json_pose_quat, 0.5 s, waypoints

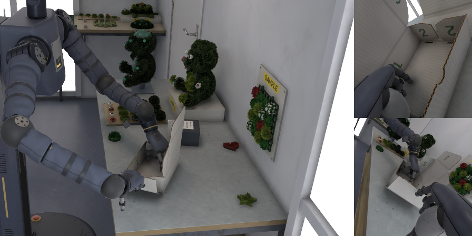R 439 -409 97, 12 36 -93, 27 88 38, 72, tips 15 -12 123, 15 106 123, 7 44 74, -10 40 66, -22 39 59. L 514 -93 16, 0 0 -100, -65 76 -1, 49, tips 15 -2 124, 14 -89 125, 6 -44 72, -10 -40 65, -21 -40 58. Base. Camera 544 -1702 1038, 2 89 -45, 100 1 7
{"right": {"position": [0.439, -0.409, 0.097], "rotation": [0.032, 0.148, 0.970, 0.189], "gripper": 0.072, "thumb": [0.015, -0.012, 0.123], "index": [0.015, 0.106, 0.123], "middle": [0.007, 0.044, 0.074], "ring": [-0.010, 0.040, 0.066], "little": [-0.022, 0.039, 0.059]}, "left": {"position": [0.514, -0.093, 0.016], "rotation": [0.001, -0.344, 0.939, -0.002], "gripper": 0.049, "thumb": [0.015, -0.002, 0.124], "index": [0.014, -0.089, 0.125], "middle": [0.006, -0.044, 0.072], "ring": [-0.010, -0.040, 0.065], "little": [-0.021, -0.040, 0.058]}, "base": [0.000, 0.000, 0.000]}

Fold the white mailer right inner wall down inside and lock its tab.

{"right": {"position": [0.452, -0.368, 0.083], "rotation": [0.030, 0.148, 0.970, 0.190], "gripper": 0.057, "thumb": [0.015, -0.004, 0.125], "index": [0.015, 0.094, 0.127], "middle": [0.007, 0.044, 0.073], "ring": [-0.010, 0.040, 0.065], "little": [-0.021, 0.039, 0.058]}, "left": {"position": [0.511, -0.089, -0.003], "rotation": [-0.003, -0.344, 0.939, 0.009], "gripper": 0.046, "thumb": [0.015, -0.004, 0.124], "index": [0.015, -0.089, 0.126], "ring": [-0.010, -0.040, 0.064]}, "base": [0.000, 0.000, -0.001]}
